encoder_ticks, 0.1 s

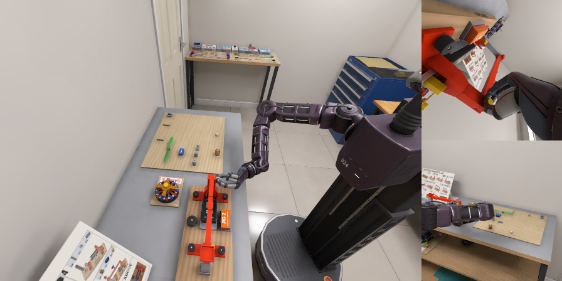R joints 74 45 -112 109 -55 -58 40, 582 -98 1003, 97 -22 11, 21 97 9, 7, tips 12 27 104, 20 46 105, 5 49 105, -8 36 47, -18 35 43. Torso joints 684. Base. Camera 728 346 1614, -17 -73 -66, -98 19 4
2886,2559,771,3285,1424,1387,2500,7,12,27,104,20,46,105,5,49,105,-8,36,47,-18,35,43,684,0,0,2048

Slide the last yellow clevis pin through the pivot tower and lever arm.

2886,2558,771,3280,1424,1389,2502,14,12,23,104,20,51,105,5,53,105,-9,35,47,-18,34,44,684,0,0,2048
